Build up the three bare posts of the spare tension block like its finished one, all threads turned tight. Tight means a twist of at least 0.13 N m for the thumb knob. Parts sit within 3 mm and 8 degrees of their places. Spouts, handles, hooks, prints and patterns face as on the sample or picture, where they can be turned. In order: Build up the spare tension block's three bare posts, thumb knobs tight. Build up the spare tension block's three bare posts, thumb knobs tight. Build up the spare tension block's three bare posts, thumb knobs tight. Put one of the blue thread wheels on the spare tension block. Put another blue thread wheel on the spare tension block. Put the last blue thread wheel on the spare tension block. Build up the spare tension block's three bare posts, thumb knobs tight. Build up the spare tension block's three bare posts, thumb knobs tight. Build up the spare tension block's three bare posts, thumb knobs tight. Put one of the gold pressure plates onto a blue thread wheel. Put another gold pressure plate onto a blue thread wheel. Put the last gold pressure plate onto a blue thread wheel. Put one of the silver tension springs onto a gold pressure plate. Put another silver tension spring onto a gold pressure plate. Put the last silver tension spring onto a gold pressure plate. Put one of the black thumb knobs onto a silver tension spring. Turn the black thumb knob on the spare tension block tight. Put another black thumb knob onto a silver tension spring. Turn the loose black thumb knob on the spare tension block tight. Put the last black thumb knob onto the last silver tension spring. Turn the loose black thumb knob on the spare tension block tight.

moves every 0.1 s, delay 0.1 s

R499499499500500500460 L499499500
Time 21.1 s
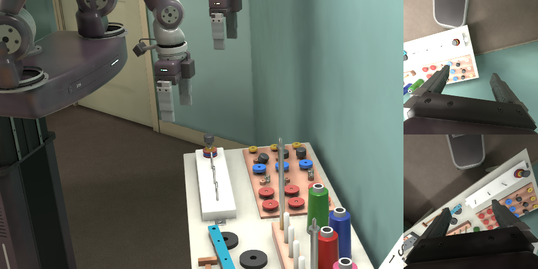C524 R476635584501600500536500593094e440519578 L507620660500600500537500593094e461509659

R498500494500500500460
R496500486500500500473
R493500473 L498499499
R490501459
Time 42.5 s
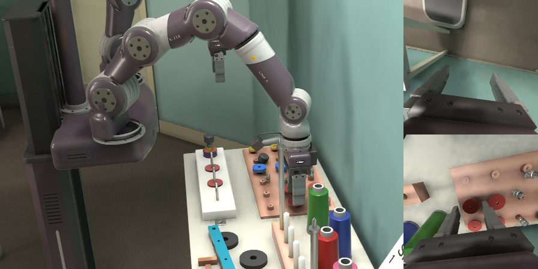C524 R542692574500600500494500600052e498582587 L502669734500600500493500600094e460558714

R499504500
hold
hold
R499499500500500500484
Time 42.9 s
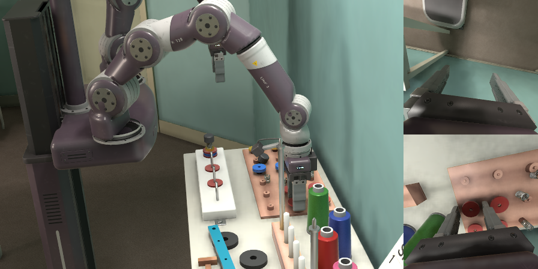C524 R542694574500600500494500600052e498584586 L502669734500600500493500600094e460558714

hold
hold
hold
hold
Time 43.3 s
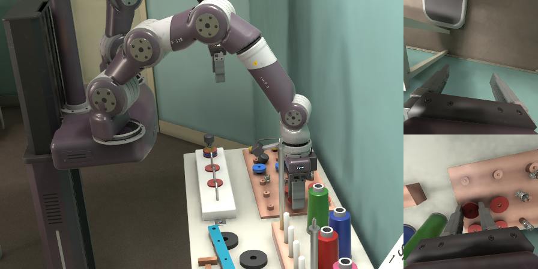C524 R542694574500600500494500600036e498584586 L502669734500600500493500600094e460558714

hold
R497490501
R493481501
R479475503
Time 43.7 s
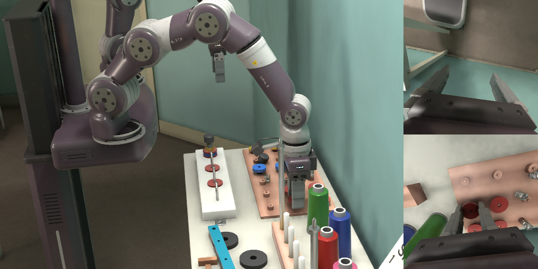C524 R542693574500600500494500600036e498583587 L502669734500600500493500600094e460558714

R464473505
R455476507
R452480508
R450484508
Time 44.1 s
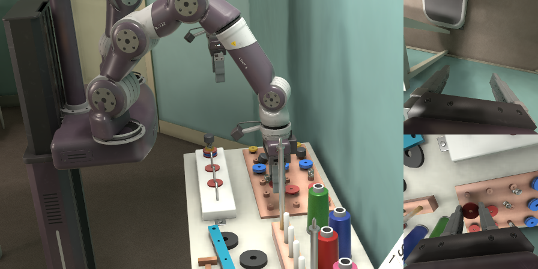C524 R529682576501600499494501600036e487571588 L502669734500600500493500600094e460558714

R449487507
R449491507
R451494507e473485504
R462500506e483491502
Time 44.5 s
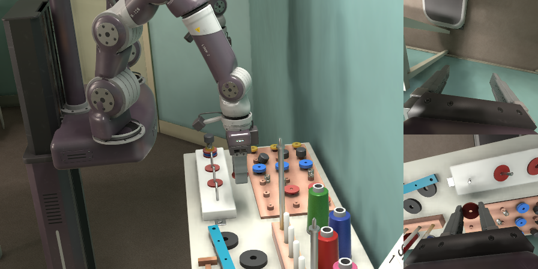C524 R507677578501600499494501600036e472561591 L502669734500600500493500600094e460558714

R475505504e493498499
R488505502e498501499
R496501500e500501499
Re500500499
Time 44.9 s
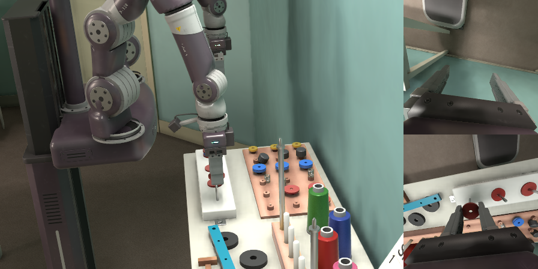C524 R496678580501600500494500600036e467559591 L502669734500600500493500600094e461558714

hold
hold
R499502499
R499504499
R499504499
